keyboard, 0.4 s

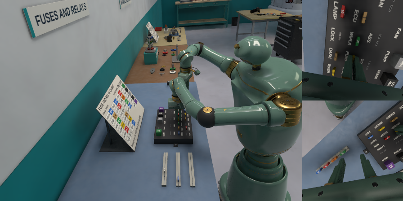R 167 613 1228, 0 100 0, -51 0 -86, 38. L 103 709 1066, 0 100 1, -100 0 9, 4. Base. Camera 765, -4 48 88, 100 8 0

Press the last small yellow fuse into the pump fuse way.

L> d1 f2 s1 z11
